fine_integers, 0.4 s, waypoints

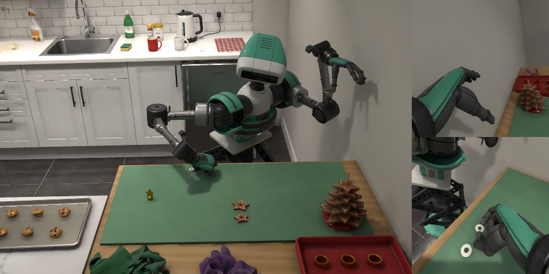R 172 -422 14, -37 21 -91, 51 86 -1, 8, tips 17 31 106, 18 64 107, 7 43 68, -10 41 60, -22 40 55. L 546 4 391, 51 -38 -77, -84 -6 -53, 96, tips 15 12 123, 21 -106 124, 4 -106 125, -12 -107 122, -28 -104 102. Base. Camera 1427 -1484 1093, -66 57 -49, 66 75 -3
17181,-42192,1430,-7156,-26212,-1497,774,1729,3101,10617,1766,6400,10722,653,4350,6805,-1017,4105,6041,-2177,3998,5471,54607,356,39094,-19629,20681,-10161,9600,1517,1202,12308,2109,-10571,12422,403,-10625,12528,-1247,-10689,12155,-2807,-10443,10218,0,0,0

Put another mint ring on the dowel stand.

23003,-40989,5068,-9490,-25561,-1999,471,1817,3283,10516,1766,6100,10622,653,4350,6705,-1050,4116,6013,-2126,3993,5528,54618,368,39092,-19631,20682,-10162,9600,1511,1199,12309,2107,-10567,12423,400,-10621,12529,-1251,-10688,12155,-2811,-10440,10220,-1,3,2
